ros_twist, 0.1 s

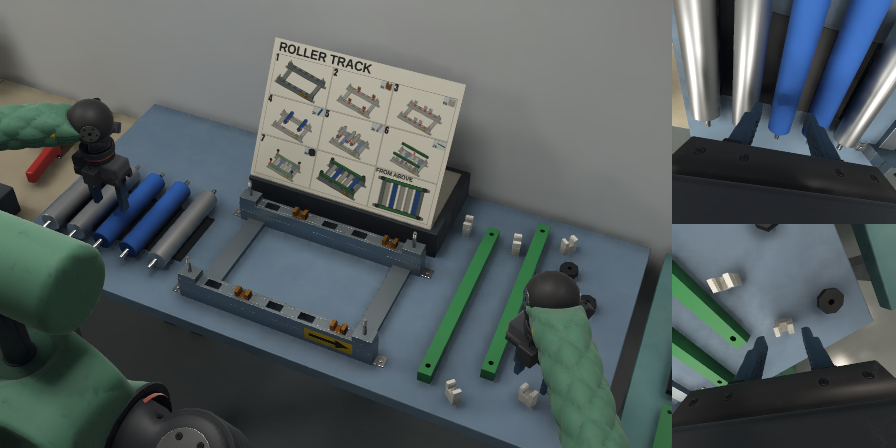R 572 -586 73, 1 0 -100, -39 -92 0, 47. L 622 344 88, 0 0 -100, 1 -100 0, 57. Base. Camera -390 -682 1322, 65 32 -69, 43 -90 -1

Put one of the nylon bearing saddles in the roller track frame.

right_twist: {linear: {x: -0.005, y: 0.005, z: -0.099}, angular: {x: 0.00, y: 0.00, z: 0.00}}
right_gripper: {position: 0.047}
left_twist: {linear: {x: 0.000, y: 0.000, z: 0.000}, angular: {x: 0.00, y: 0.00, z: 0.00}}
left_gripper: {position: 0.057}
cmd_vel: {linear: {x: 0.000, y: 0.000}, angular: {z: 0.00}}
